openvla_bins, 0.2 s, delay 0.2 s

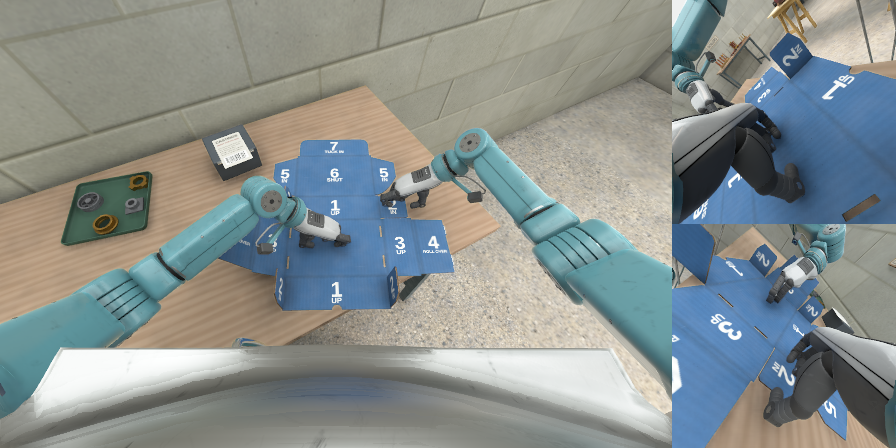R 169 -44 698, -9 50 86, -100 -2 -9, 29, tips 16 17 107, 16 77 108, 6 43 74. L -29 56 656, 0 49 87, -100 2 -1, 29, tips 16 -16 107, 16 -78 107, 6 -43 74. Base. Head 0 60. Camera 595, 0 -50 -87

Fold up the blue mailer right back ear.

128 128 129 128 128 128 77 128 128 128 128 128 128 128 128 128 128 128 128 128 128 128 88 128 128 128 128 128 128 128 128 128 128 128 128 128 128
